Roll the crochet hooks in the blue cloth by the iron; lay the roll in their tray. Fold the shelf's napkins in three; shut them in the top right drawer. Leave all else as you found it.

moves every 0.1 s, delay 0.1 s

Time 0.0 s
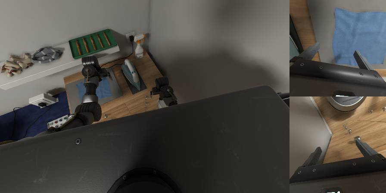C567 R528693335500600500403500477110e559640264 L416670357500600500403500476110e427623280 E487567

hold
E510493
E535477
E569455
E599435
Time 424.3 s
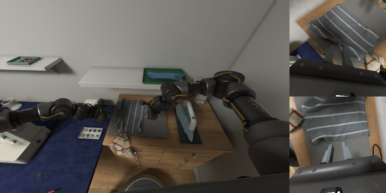C545 R501640345463589527506473596028e586563332 L443643348552575540548513413025e359569286 E495545

R497497480493500501500 L497495484497514505500
R497498480493500501500 L498495483498515505500
R497498480493500501500 L498495483497515506500
R497498480493500501500 L497495483497514506500
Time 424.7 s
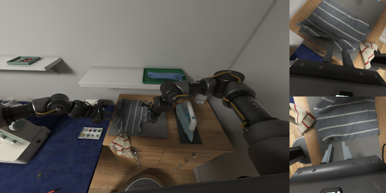C545 R500639338462591519506482598028e585563332 L442641342553580528531513406028e359566286 E495545

R497498481493500501500 L497495483497515505500
R497498481492500501500 L497495483497515505500
R497498481493499501500 L497495484498514505500
R498499482493500501500 L497496484498513505500
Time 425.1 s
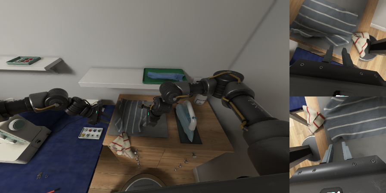C545 R498638328461592508506494600028e585563332 L441639334551585513507511401028e360560288 E495545

R498499485494500501500e500499500 L497496487498511504500e503488506
R498499489496500501500e499499500 L498497490498508504500
Re499500500 L499498495499505502500
hold
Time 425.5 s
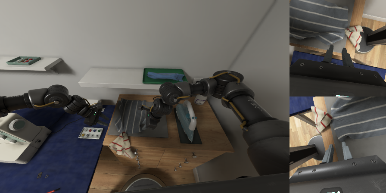C545 R497638324460591503506500600028e584563332 L440638330548588505494509401028e361556290 E495545

L500500500
R500500500
hold
hold
R499501502500499499500 L503501506499501500500
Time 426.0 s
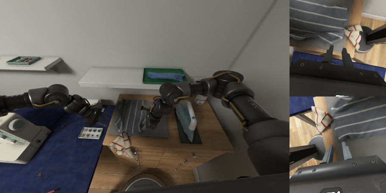C545 R497638324460591503506500600028e584563332 L440638330548588505494509401028e361556290 E495545

R497503504 L506503512499503500500
R495506507500499498500 L508506518499506501500
R495509508499498497500 L510509521498508501500
R494511508499497496500 L510511522498508500500
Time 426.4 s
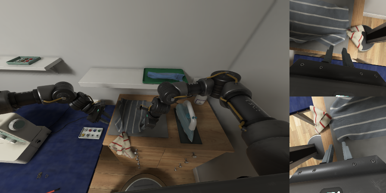C545 R496641326462593502504500600028e581564333 L443640336547588499486507401028e368557297 E495545

R495512507500498496497 L509512520498508500497
R495513506501498497497 L508513517498508501500
R495514505500498497500 L508514515498508501500
R496516505500498496500 L508515513498508501500
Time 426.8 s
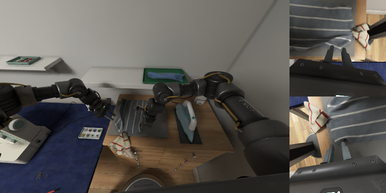C545 R494645329467594501501500600025e577565334 L446645343546588492476504403025e375558304 E495545

R497516505500498496500 L507516511498508501500
R497517504500498497500 L505518508498508501500
R497517503500498497500 L504518505498507500500
R497519502 L504519503499505500500
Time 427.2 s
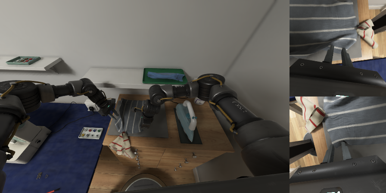C545 R492652330471596499498500600025e571568334 L449652347544588483464500407025e386561311 E495545

R498519502 L503519502
R499517501 L503518501
R499514500 L502513501
L501507500
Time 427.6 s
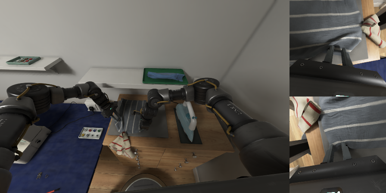C545 R492660331473596499497500600025e568573333 L450659348544588481461499408025e392565314 E495545

R500503500 L500503499500500500497
hold
hold
hold
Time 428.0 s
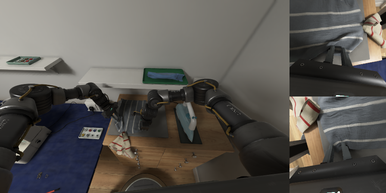C545 R491661331472596499498500600025e568574333 L450661348544588481461500408022e392567314 E495545

hold
hold
R500501500500500500495 L500500500500500500497
L500500500500500500508
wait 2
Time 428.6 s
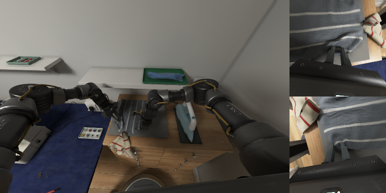C545 R491661331472596499498500600020e568574333 L450661348544588481461500408019e392566314 E495545

R500501500500500500497 L500500500500500500497
hold
hold
hold
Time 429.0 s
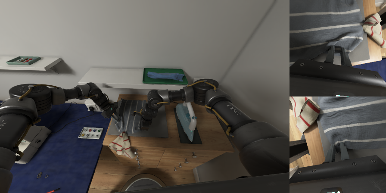C545 R491661331472596499498500600017e568574333 L450661348544588482461500408016e392566314 E495545

R500501500500500500496 L500500500500500500497
hold
R500501499500500500497 L500500500500500500496
hold
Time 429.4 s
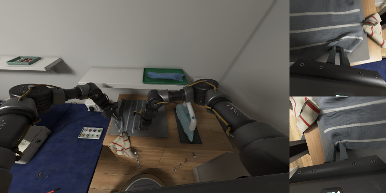C545 R491661332472596500498500600013e568574333 L450661348544588482461500408014e392566314 E495545

hold
R500501500500500500497 L500500500500500500497
hold
R500501500500500500504 L500500500500500500506
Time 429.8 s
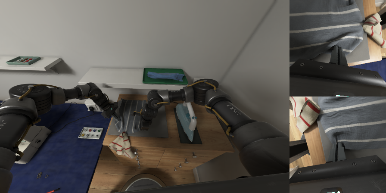C545 R491661331472596500498500600005e568574333 L450660348544588482461500408003e392566314 E495545

hold
hold
hold
L500500500500500500497
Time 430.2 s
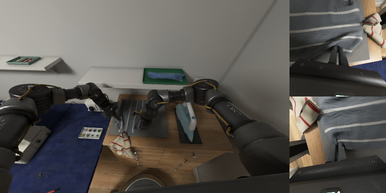C545 R491661331472596500498500600007e568574333 L450661348544588482461500408007e392566314 E495545

hold
hold
L500500500500500500508
hold
hold
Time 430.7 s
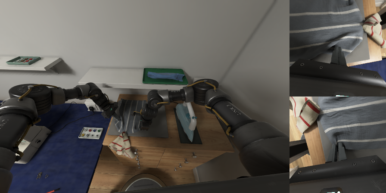C545 R491661331472596500498500600007e568574333 L450660348544588482461500408005e392566314 E495545

R501501500500500500497 L500500500500500500497
hold
hold
R500501499500500500505 L501500500500500500507
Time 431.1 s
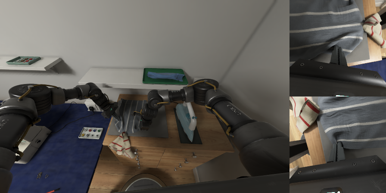C545 R491661331472596500497500600002e568574333 L450660348544588482462500408000e392566314 E495545

hold
hold
R500501500500500500497 L500500500500500500497
hold
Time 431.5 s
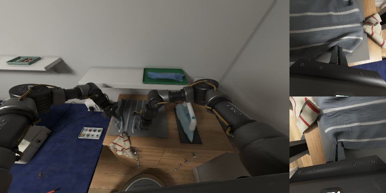C545 R491661331472596500498499600004e568574333 L450660348544588482462500408004e392566314 E495545

hold
hold
hold
hold
R500501500500500499504
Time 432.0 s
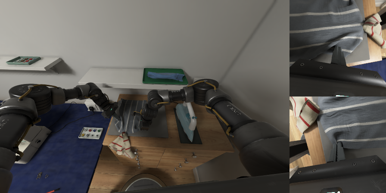C545 R491661331472596500498500600002e568574333 L450660348544588482462500408000e392566314 E495545

hold
hold
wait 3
L499499500500500500510
L499497501500500500516
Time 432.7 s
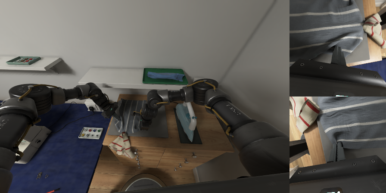C545 R491661331473596500497500600002e568574333 L450660348544588482462500408000e392566314 E495545

hold
L500498501500500500514
L501499501
L501500501
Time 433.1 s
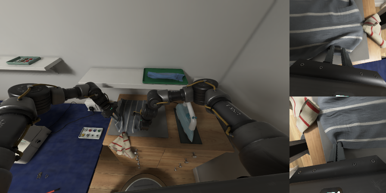C545 R491661331473596500497500600002e568574333 L450660349544588482462500408029e392566314 E495545

L501502501
L500504500
L500504500
L500504500
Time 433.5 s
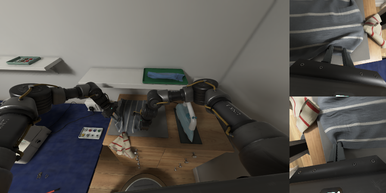C545 R491661331473596500497500600002e568574333 L450660349544588482461500408029e393566314 E495545

hold
hold
L500503500500500501495
hold
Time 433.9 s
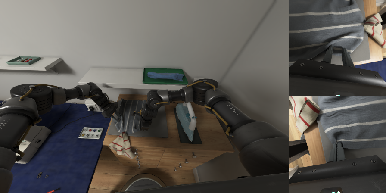C545 R491661332473596500498499600002e568574333 L450661349544588482461500408029e393567314 E495545

hold
hold
hold
hold
L500503500500500500496
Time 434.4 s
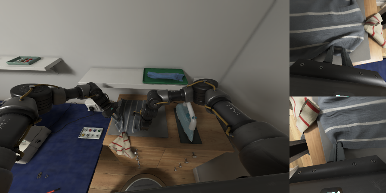C545 R491661332473596500497499600002e568574333 L450661349543588482461500408024e393566314 E495545

hold
hold
hold
L500503500499500500495
hold
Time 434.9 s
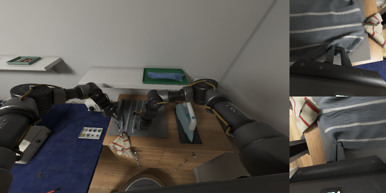C545 R491661332473596500498499600002e568574333 L450661349544588482461500408015e393567314 E495545

hold
hold
L499503499500500501496
hold
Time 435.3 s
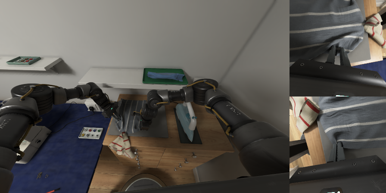C545 R491661332473596500497499600002e568574333 L450661349544588482461500408011e393567314 E495545

hold
hold
L499503499500499500497
hold
hold
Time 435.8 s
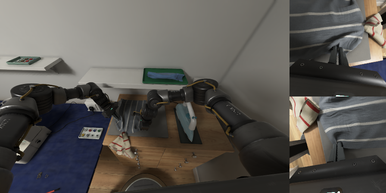C545 R491661331473596500497499600002e568574333 L450661349544588482462500408007e393567314 E495545

hold
L499503499500500500497
hold
L499503499499500501505
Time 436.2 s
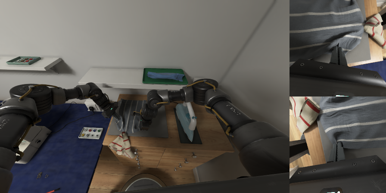C545 R491661331473596500497499600002e568574333 L450661349544588483462501408002e392567314 E495545

hold
L499503499500500501497
L499503500500500500500
L499503500500500500497
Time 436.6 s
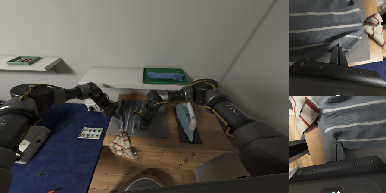C545 R491661331473596500497499600002e568574333 L450661349544588482462500408003e392567314 E495545

hold
hold
hold
L499503500499500500504
hold
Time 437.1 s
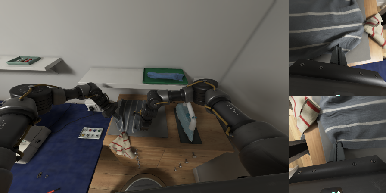C545 R491661332473596500497499600002e568574333 L450661349544588482462500408002e392567314 E495545

L500503500500500501500
hold
hold
hold
